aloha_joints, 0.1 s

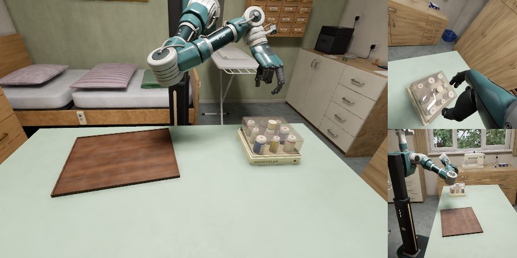R joints -19 63 27 144 41 -103 70, 357 -354 248, 2 1 -100, 75 -66 0, 60, tips 15 9 125, 24 85 126, 6 84 125, -10 40 66, -22 39 60. Torso joints 762. Base. Camera 286 -1066 487, -22 81 -54, 96 27 3
[-0.336, 1.098, 0.477, 2.511, 0.714, -1.801, 1.220, 0.63, 0.015, 0.009, 0.125, 0.024, 0.085, 0.126, 0.006, 0.084, 0.125, -0.010, 0.040, 0.066, -0.022, 0.039, 0.060, 0.762, 0.000, 0.000, 0.000]

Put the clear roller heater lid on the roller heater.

done
